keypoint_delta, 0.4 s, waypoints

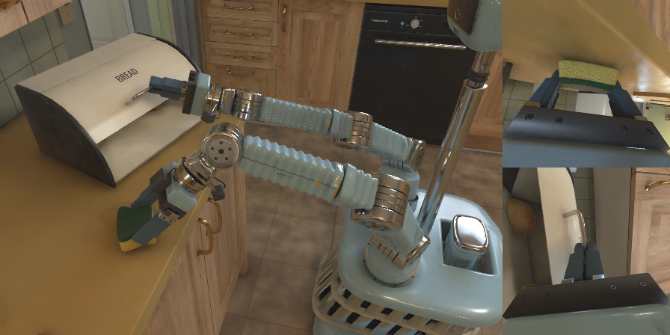R -230 438 859, -96 -28 -5, 29 -94 -18, 8. L -217 564 545, -73 65 -19, 26 0 -97, 76. Camera 1505, -1 62 78, 100 1 0

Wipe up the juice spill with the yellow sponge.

R500500500502493499498508502 L485491448500499504502500495
